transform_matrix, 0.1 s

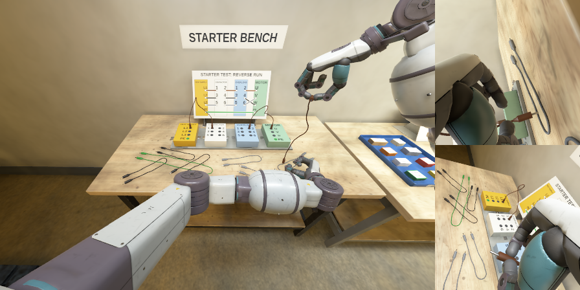R 635 -310 404, -5 3 -100, 59 81 0, 0, tips 24 45 132, 27 71 135, 9 55 79. L 649 -365 63, 79 45 -42, -51 86 -5, 11, tips 24 -36 133, 26 -81 135, 9 -54 93. Base. Head 0 43. Camera 181 0 622, 73 0 -68, 0 -100 0
right matrix: -0.804 0.592 -0.050 0.635 0.591 0.806 0.034 -0.310 0.061 -0.002 -0.998 0.404; gripper: 0.000; thumb: 0.024 0.045 0.132; index: 0.027 0.071 0.135; middle: 0.009 0.055 0.079
left matrix: -0.343 -0.513 0.787 0.649 -0.255 0.857 0.448 -0.365 -0.904 -0.047 -0.425 0.063; gripper: 0.011; thumb: 0.024 -0.036 0.133; index: 0.026 -0.081 0.135; middle: 0.009 -0.054 0.093
base: 0.000 0.000 0.000
head: -0.002 0.750

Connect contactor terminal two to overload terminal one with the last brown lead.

right matrix: -0.804 0.593 -0.051 0.624 0.592 0.806 0.035 -0.315 0.062 -0.002 -0.998 0.404; thumb: 0.025 0.052 0.129; index: 0.028 0.063 0.130; middle: 0.009 0.055 0.078
left matrix: -0.341 -0.510 0.790 0.666 -0.255 0.859 0.445 -0.362 -0.905 -0.050 -0.423 0.041; gripper: 0.012; thumb: 0.024 -0.035 0.133; middle: 0.009 -0.054 0.092
head: 0.000 0.750
